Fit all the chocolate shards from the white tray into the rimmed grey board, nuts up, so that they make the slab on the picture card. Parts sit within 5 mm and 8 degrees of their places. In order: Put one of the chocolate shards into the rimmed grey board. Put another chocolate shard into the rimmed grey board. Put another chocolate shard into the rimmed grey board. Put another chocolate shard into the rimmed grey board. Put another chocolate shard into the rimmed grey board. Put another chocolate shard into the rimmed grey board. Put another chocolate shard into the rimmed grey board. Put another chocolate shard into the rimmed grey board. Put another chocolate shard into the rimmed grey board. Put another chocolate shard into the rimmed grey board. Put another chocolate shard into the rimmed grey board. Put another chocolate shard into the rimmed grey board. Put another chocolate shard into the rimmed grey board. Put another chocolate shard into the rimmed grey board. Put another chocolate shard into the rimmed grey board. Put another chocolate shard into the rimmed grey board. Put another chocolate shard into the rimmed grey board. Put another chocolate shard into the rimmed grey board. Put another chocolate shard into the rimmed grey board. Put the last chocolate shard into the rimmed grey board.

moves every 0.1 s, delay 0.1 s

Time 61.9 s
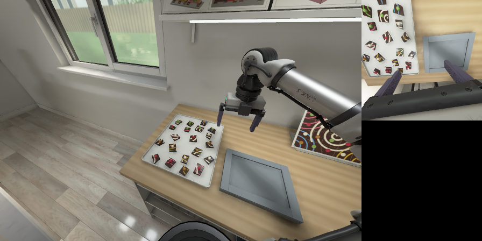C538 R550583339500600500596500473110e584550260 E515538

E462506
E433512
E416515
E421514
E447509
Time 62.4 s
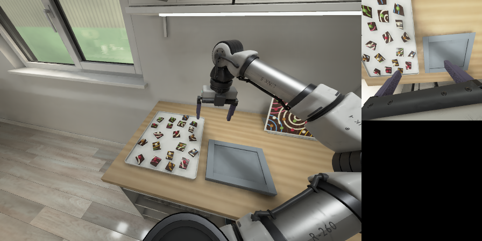C540 R525582348500600500600500495110e575549278 E502540

hold
hold
hold
hold
hold
hold
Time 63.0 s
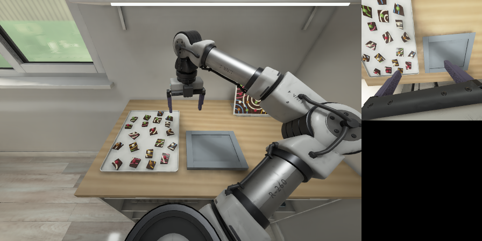C542 R503581352500600500599500513110e565549292 E492542

R503494529513499502460
R507488557526499504460
R508487560528499504460
R506489547523499503500
R503493527514499502460
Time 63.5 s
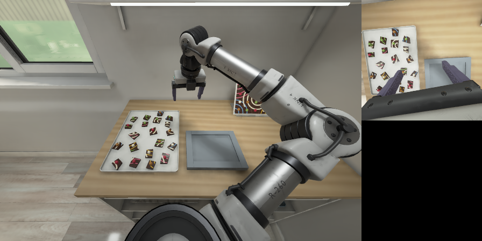C542 R506577373495594534599500515086e567553292 E492542

R501497510505500501460
R500499502501500500460
R499500500501500500468
hold
hold
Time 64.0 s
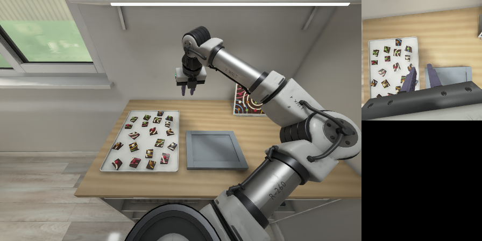C542 R506576376494592538599500515025e567554292 E492542

hold
R491502502498506500500
R481505505497513500500
R471512507496519500500e476490526
R466520508494524500500e471498535
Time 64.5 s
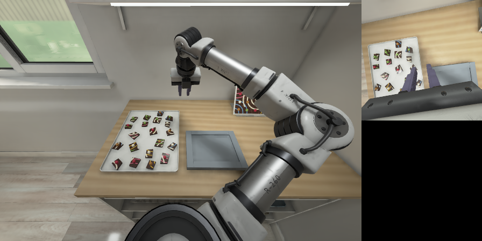C542 R499578378500594535600500499025e561550298 E492542

R463528508493528501500e467500538
R462534507493531501500
R464538506494532502500
R465539506494532503500
R465541506494532505500
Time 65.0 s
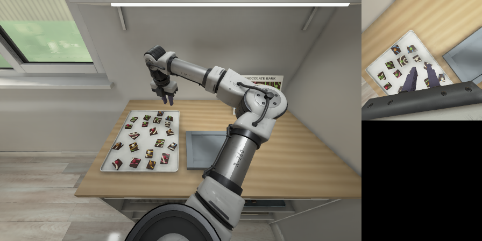C542 R481595381512597521587500451025e546551313 E492542

R464541506495532505500
R463540506495532506500
R462538507496531506500
R459535508497531507500
R456530509498531507500
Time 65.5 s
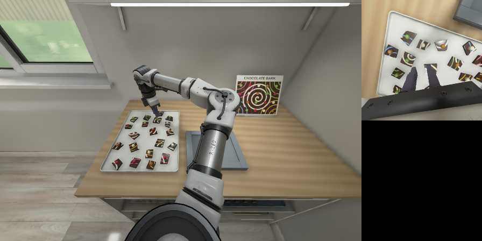C542 R461616385510599504545499411025e529560327 E492542

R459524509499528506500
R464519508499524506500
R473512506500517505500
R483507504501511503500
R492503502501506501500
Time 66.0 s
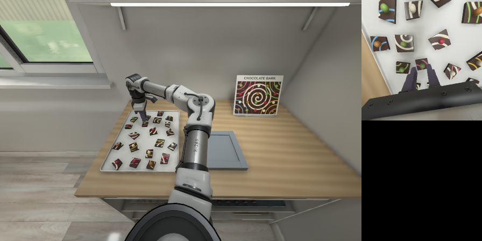C542 R443627389501600500503500400025e514568334 E492542

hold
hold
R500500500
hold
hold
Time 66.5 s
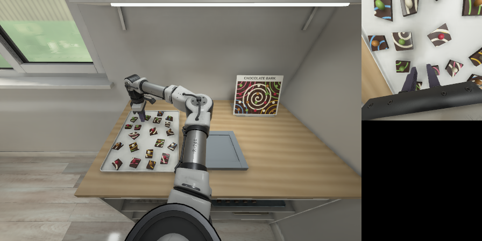C542 R442627389500600500500500400025e513569334 E492542

R490499492500506500500
R481498484500512500500
R479499483500512500500
R484500487500510500500
R492500493
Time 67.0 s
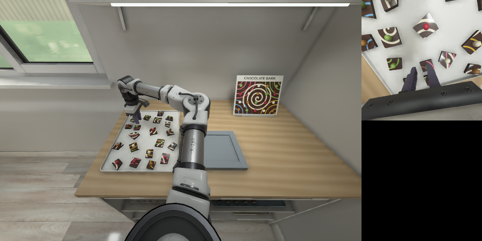C542 R435627384500600500485500401025e511568335 E492542

R497500498
R500500500
hold
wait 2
R498500499500505500500
R496500497500509500500
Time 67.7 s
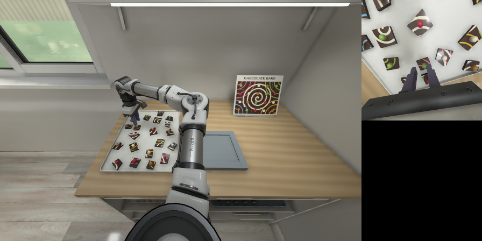C542 R433627383500600500482500402025e510567335 E492542

R495500497500508500500
R496500497500506500500
R498500499500504500500
hold
hold
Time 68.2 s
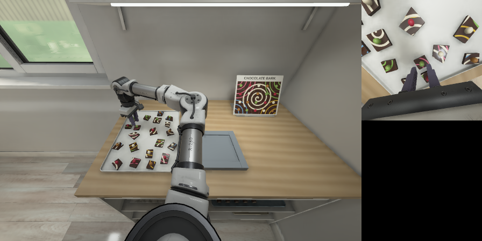C542 R431627382500600500470500405025e508567335 E492542

hold
R501508500
R501515500
R500517500
R499514500
R500510500
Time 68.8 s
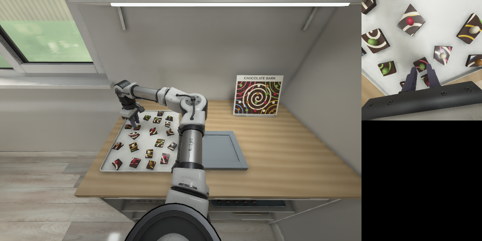C542 R432632382500600500470500405025e509569335 E492542

R500507500500500501483
R500504500
R500502500500500500500
hold
hold
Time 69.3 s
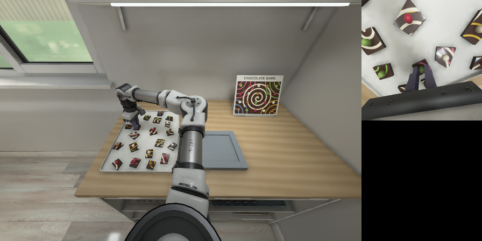C542 R431635382500600500470500405014e509571336 E492542

hold
hold
R500488500
R502476500
R510471498
R520474495
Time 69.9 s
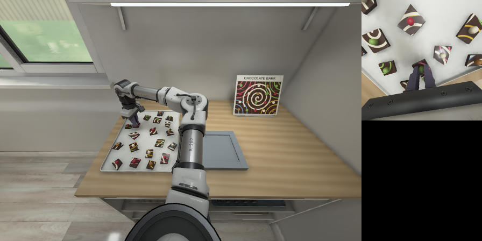C542 R432629382500600500470500404013e509568335 E492542

R533478491
R544482488
R551489486
R554496485
R555500485499499500500
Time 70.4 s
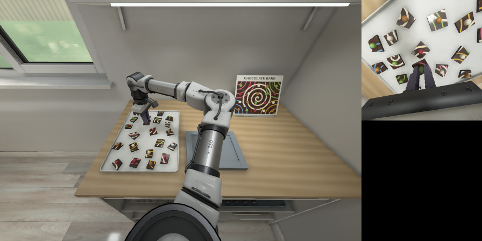C542 R453619376500600501470501404013e527562329 E492542

R555501485
R555500484
R555501485e542504469
R555502485
R555503485
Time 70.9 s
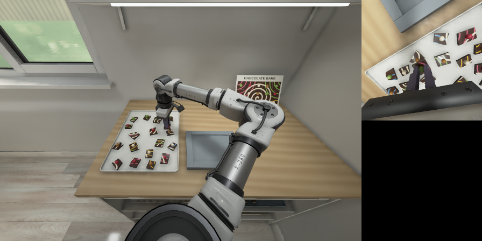C542 R483620368499600500471500404013e552561314 E492542

R555504485
R553504485
R548504487
R541504489
R529504492
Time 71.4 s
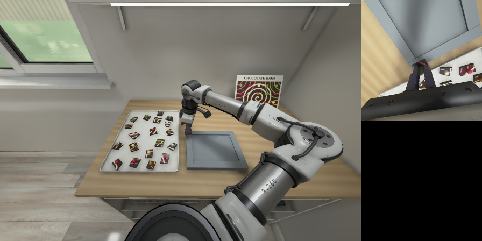C542 R512622359499600500471500404013e571564291 E492542

R519503495
R509501498
hold
R500500500
hold
R500501500
R501507501
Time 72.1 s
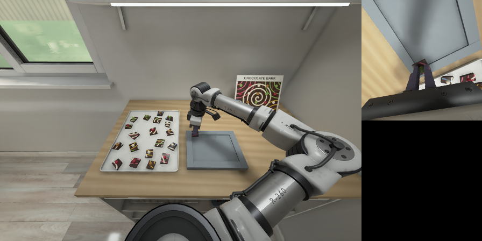C542 R517623358500600500471500404013e573565287 E492542

R501513501
R500514501
R500511500
R500508500
R500507500
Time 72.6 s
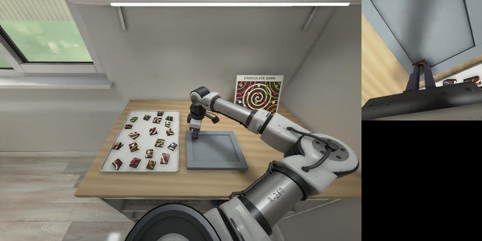C542 R517628358500600500471500404013e574567288 E492542

R500506500
R500504500
R500502500
hold
hold
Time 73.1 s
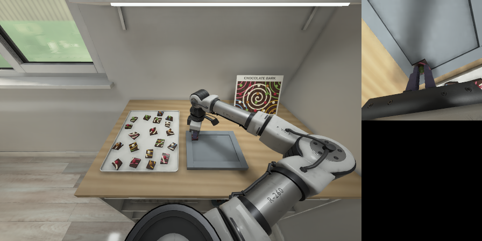C542 R518631358500600500471500404013e574569288 E492542

R500501500500500500512
hold
hold
hold
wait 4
R500490500
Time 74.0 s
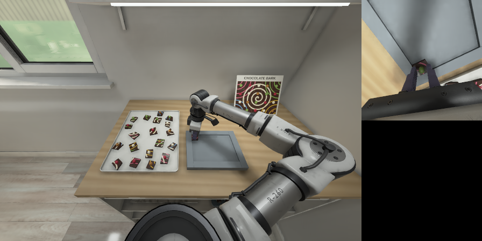C542 R517631358500600500471500404025e574569288 E492542

R499481499
R492479493
R483482486500501500500
R473486479
R466490474500501500500
